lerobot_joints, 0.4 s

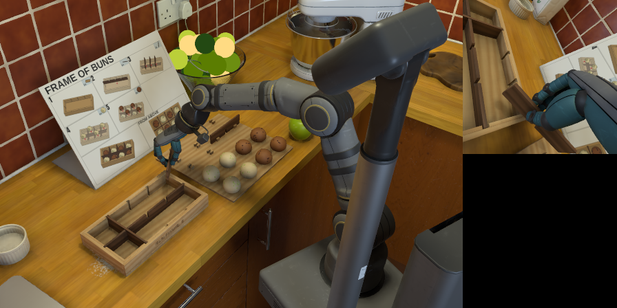R joints -6 24 18 88 23 41 -52, 511 250 91, 0 0 -100, 51 86 0, 2, tips 13 31 104, 20 46 105, 6 45 105. Torso joints 524. Base. Camera -422 614 927, 67 -39 -63, -51 -86 0
{"j1.pos": -6.4, "j2.pos": 24.0, "j3.pos": 18.0, "j4.pos": 88.5, "j5.pos": 22.8, "j6.pos": 40.8, "j7.pos": -52.1, "grip.pos": 2, "thumb_x.pos": 13.0, "thumb_y.pos": 31.2, "thumb_z.pos": 104.1, "index_x.pos": 19.5, "index_y.pos": 45.6, "index_z.pos": 105.3, "middle_x.pos": 5.7, "middle_y.pos": 45.3, "middle_z.pos": 104.9, "t1.pos": 523.9, "forward.pos": 0.0, "left.pos": 0.0, "turn_left.pos": 0.0}

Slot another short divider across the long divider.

{"j1.pos": -7.2, "j2.pos": 25.9, "j3.pos": 22.4, "j4.pos": 86.6, "j5.pos": 26.4, "j6.pos": 49.7, "j7.pos": -68.2, "grip.pos": 1, "thumb_x.pos": 13.6, "thumb_y.pos": 37.0, "thumb_z.pos": 102.6, "index_x.pos": 19.6, "index_y.pos": 42.9, "index_z.pos": 104.5, "middle_x.pos": 5.5, "middle_y.pos": 43.0, "middle_z.pos": 103.8, "t1.pos": 523.8, "forward.pos": 0.1, "left.pos": 0.0, "turn_left.pos": 0.0}
